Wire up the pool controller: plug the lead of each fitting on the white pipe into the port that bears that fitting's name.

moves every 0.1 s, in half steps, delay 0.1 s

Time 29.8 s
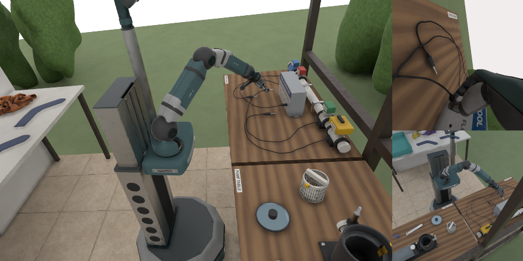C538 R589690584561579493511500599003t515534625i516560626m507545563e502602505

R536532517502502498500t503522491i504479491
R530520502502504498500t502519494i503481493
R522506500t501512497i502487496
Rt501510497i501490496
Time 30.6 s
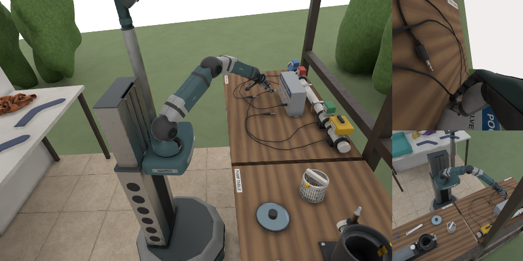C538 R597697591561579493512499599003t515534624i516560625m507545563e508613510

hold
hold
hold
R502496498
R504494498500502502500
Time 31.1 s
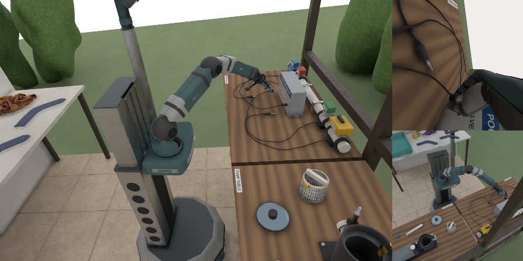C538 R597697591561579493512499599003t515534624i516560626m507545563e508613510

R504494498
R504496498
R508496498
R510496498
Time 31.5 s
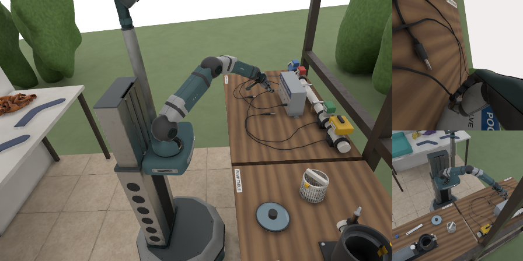C538 R598696590560579493513499599003t515534624i516560626m507545563e508613510

R512498500498500500500
R512498500
R512498500
R510498498
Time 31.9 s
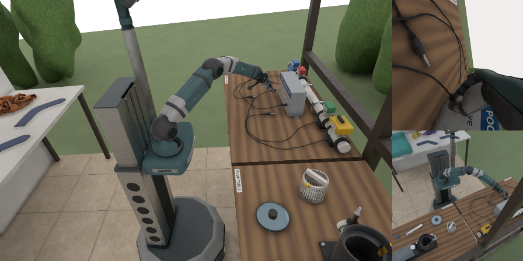C538 R601696590560579491513501599003t515534624i516560626m507545563e509615510

R512496500500500500500
R510496500
R506498500
R504498498500500500500t501512496i501488496
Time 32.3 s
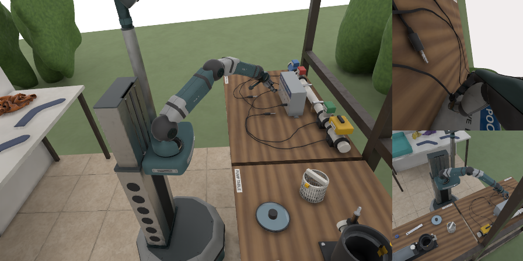C538 R603696590560579491514501599003t515534624i516560626m507545563e510617510

Rt501514495i502486495
Rt501516495i502484495
Rt502521492i504479492
R508498498t504533485i507468484m500500501
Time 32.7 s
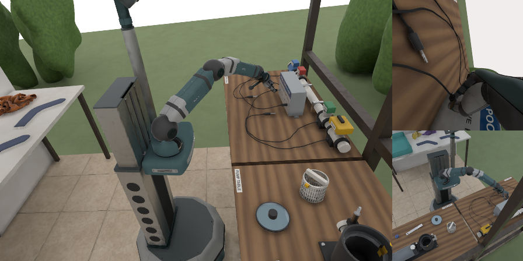C538 R603696590560579491514501599003t516535624i516560626m507545563e510617510

R512500498498500500500t505541477i508460475
R516500498t505541477
R518498496m500500499
R516498496498500500500
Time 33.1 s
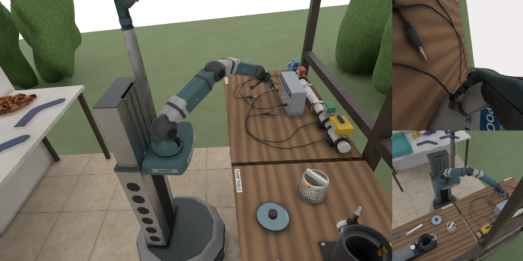C538 R605696590560579490514502599001t515536624i516559626m507545564e511619511

R518496496
R522500494
R524498494500502500500
R528498494
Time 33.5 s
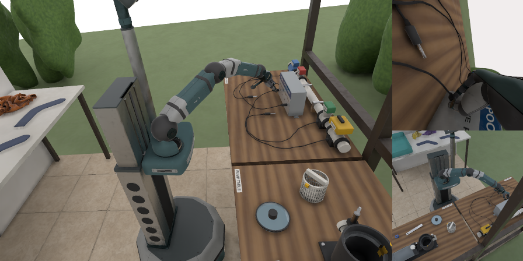C538 R605696590560579489513504599001t517536624i517559626m507545563e512621511

R530500492500502498500
hold
R514498494
hold
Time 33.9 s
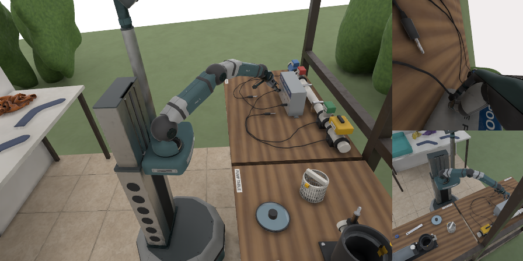C538 R608696590560579488514504599001t517535624i517559626m507545563e513623511

hold
R510498496t503536482i506465480
R504498498t503532485i506468484
R500498498502500500500t503529487i505471486
R496498498t502527488i504473487
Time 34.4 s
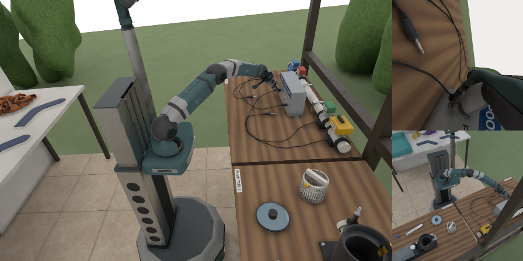C538 R608696590560579489514503599002t516535624i516559626m507545563e513622511

R496498498t503525489i505474488
R496498500t503524490i504475489
Rt503523491i504476490
hold
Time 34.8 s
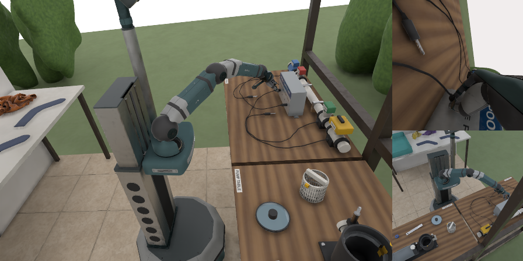C538 R607696590560579489514503599002t515535624i516559626m507545563e512622511

R500496500t504523491i504477490 B500500500
hold
hold
hold
hold
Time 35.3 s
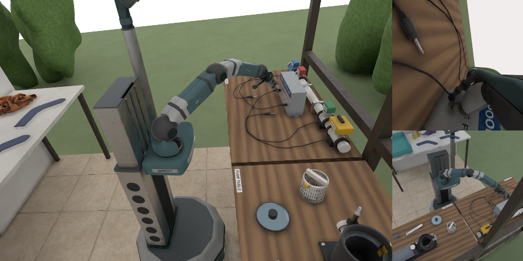C538 R608696590561579489514503599002t517535624i522559626m507545563e513622511

Rt502521492
Rt501510497i498488496
Rt500499500i500501500
Rt500498500i501502500
Rt500496500i501504500
Rt500489500i499511500m500499503
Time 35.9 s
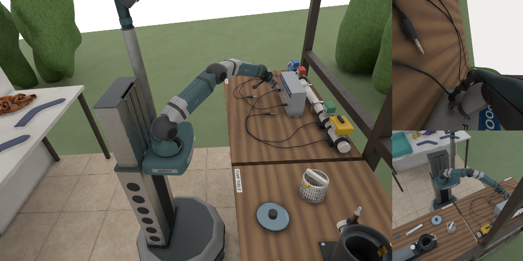C538 R607696590560579489514503599005t516533624i522561626m507545563e513622511

Rt500488499i497511499m500499507
Rt499493500i496507499m500499509
Ri496502499
Ri496500500m499500504
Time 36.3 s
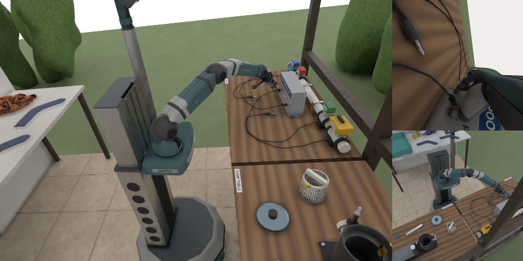C538 R607696590560579489514503599020t516522624i520572626m507543569e512622511

Rm499500503
hold
hold
R486484502500498500500t500502500i499498500
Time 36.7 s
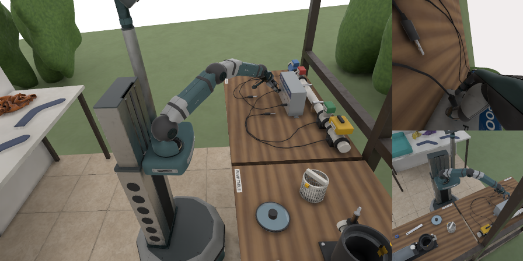C538 R607696590560579489514503599021t515522624i516572626m506543574e513622511

R468472505500496500500t500506499i500494499m500501499
R442468513500492500500t500504500i500495500m500501500
R424478519500490500500t500507499i500493499
R426500521500490500500t500501500i500499500m500500501
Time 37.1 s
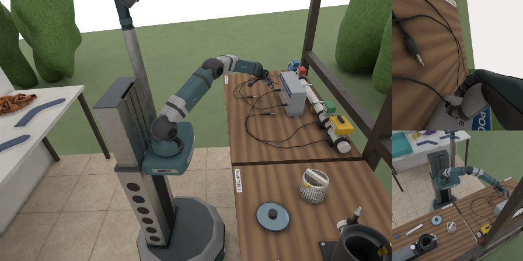C538 R599692592561579492510503599014t515526624i516567625m506544574e509615510

R438520519498490500500t500499500
R460528513
R476522508500496500500
R488512504
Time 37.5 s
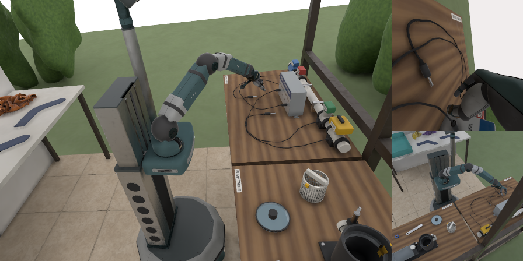C538 R588695595562579495504504600013t515527624i516566625m506544574e504610511

hold
hold
hold
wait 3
R484500498500500502500
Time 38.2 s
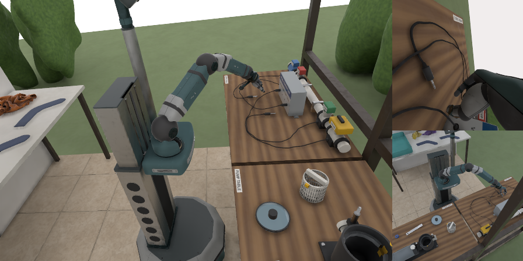C538 R587697596562578495504503600014t515526624i516566625m506544574e503610512

R468504499502500502500
R456508499504500502500
R452510499504498504500
R450510497
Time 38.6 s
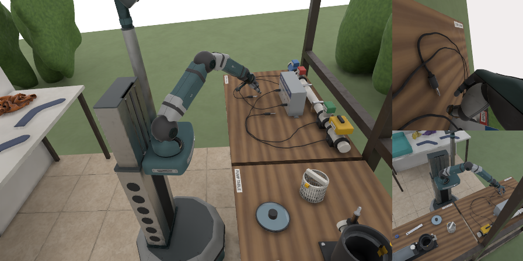C538 R580698596561580497503501600014t515526624i516566625m506544574e501607512

R450508497502498504500
R450512499502498504500
R454516501500496502500
R468524499500496500500
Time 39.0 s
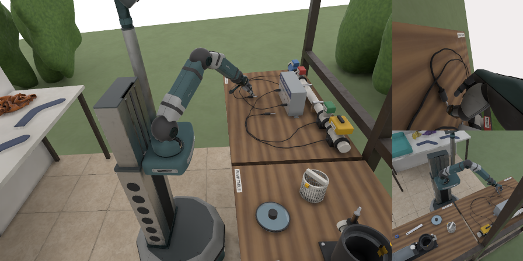C538 R569701595559581499502500600014t515526624i516566625m506544574e497603511

R484528498
R494524500
R498514502
hold
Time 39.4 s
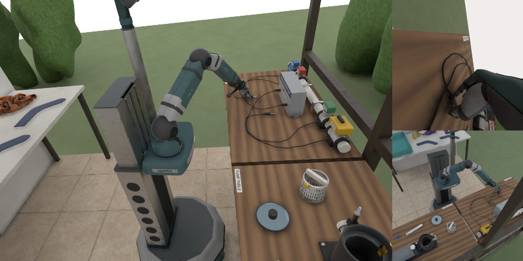C538 R566707595559581500500500600014t515526624i516567625m506544574e497604513

R500500500
hold
Ri499501500
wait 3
Rt500504500i500496500
hold
Ri500495500
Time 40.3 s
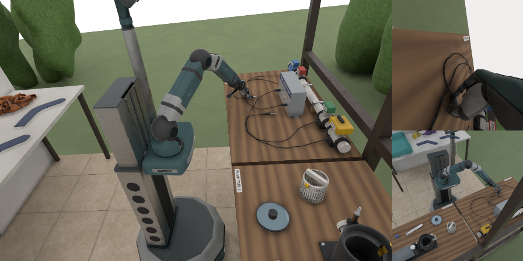C538 R566707595559581500500500600012t515528624i515565625m506544574e497605513

Rt500504500i500495500
Ri500495500
Rt500503500i501495500
Rt500504500i501494500
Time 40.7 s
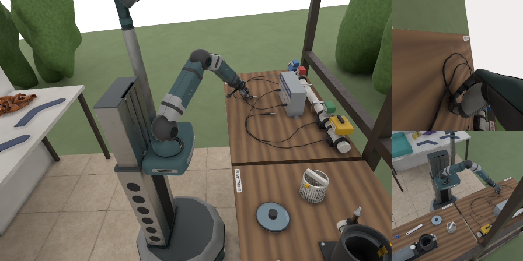C538 R566707595559581500500500600006t515532624i515561626m506544574e497605513

Rt501504499i501494498
Rt501511496i502487495m500500497
Rt502518493i503481491
R500496498t501514496i502487495m500500497
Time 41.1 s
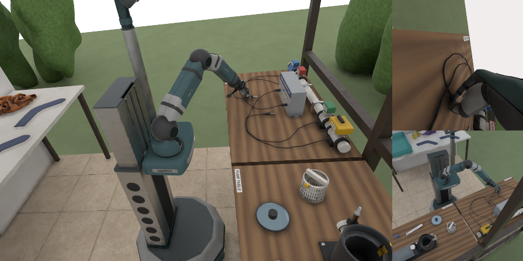C538 R566707595559581500500500600003t515533624i516558625m506544573e497605513

R500484498t501508498i501493498m500500497
R500468500m500500497
R502444498498500500500m500500497
R506430490496500500500m500500497
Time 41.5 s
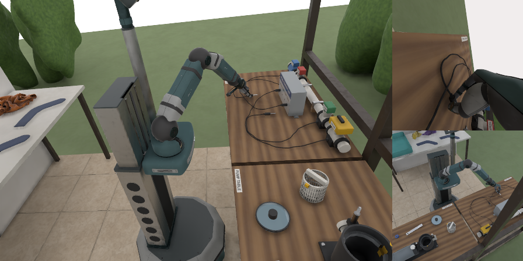C538 R566704595559581500500500600004t515533624i516559625m506544570e496603512

R522430470492500500500
R537444447488502500500m500500497
R551464433488504500500
R555484423486506500500m500500497
